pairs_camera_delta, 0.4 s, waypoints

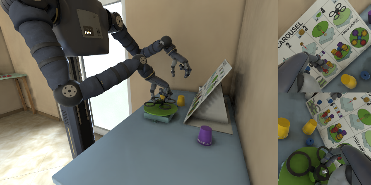R 108 37 682, 4 96 28, 99 -8 15, 45, tips 14 18 124, 24 78 125, 6 77 125, -10 42 58, -22 40 53. L 245 -105 797, 4 95 30, -79 -16 60, 60, tips 15 -10 124, 24 -84 125, 6 -84 125, -10 -40 66, -21 -39 60. Base. Camera 336, -4 -95 -30

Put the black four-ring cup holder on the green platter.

R: position x=+0 y=-6 z=-2 grip=+5 thumb thumb_x=+1 thumb_y=-2 thumb_z=+0 index index_x=+0 index_y=+4 index_z=+0 middle middle_x=+0 middle_y=+1 middle_z=+0 ring ring_x=+0 ring_y=-1 ring_z=+6 little little_x=+1 little_y=-1 little_z=+5 | L: position x=-1 y=+2 z=-1 rotation rx=+0.0 ry=+0.7 rz=+0.2 grip=-9 thumb thumb_x=+0 thumb_y=-7 thumb_z=+0 index index_x=+0 index_y=+4 index_z=+0 middle middle_x=+0 middle_y=+4 middle_z=+0 ring ring_x=+0 ring_y=+0 ring_z=+0 little little_x=+0 little_y=+0 little_z=+0 | base forward=+0 left=+0 turn_left=+0.0
